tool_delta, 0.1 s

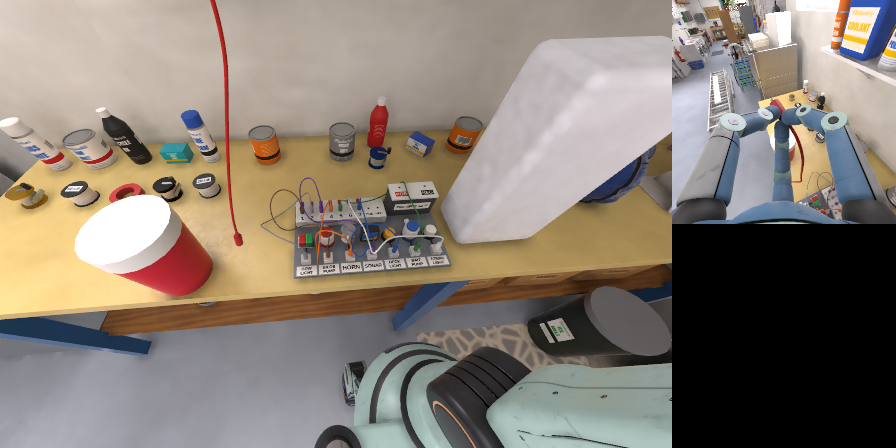R -114 -182 236, -94 22 24, 33 56 76, 4, tips 0 -14 147, 8 2 140, -8 1 141. Base. Head -5 55. Camera 639, 0 82 58, 100 0 0

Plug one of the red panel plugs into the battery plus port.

R500500500500500500497t500506497i484495490m515495490 B503521499
